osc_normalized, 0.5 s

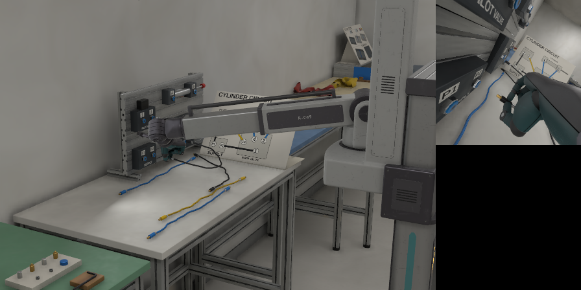R 783 68 77, 17 -26 -95, -2 -97 26, 0, tips 19 39 104, 20 58 104, 7 32 69, -8 29 63, -17 31 56. Base. Camera -485 2124 809, 44 -86 -27, -89 -46 0

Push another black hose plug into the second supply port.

[0.200, -0.011, 0.007, -0.004, 0.122, -0.006, 1.00, 0.000, 0.000, 0.000, 0.000, 0.000, 0.000, 0.000, 0.000, 0.000, 0.000, 0.000, 0.000, 0.000, 0.000, 0.000, 0.000, 0.000, 0.000]
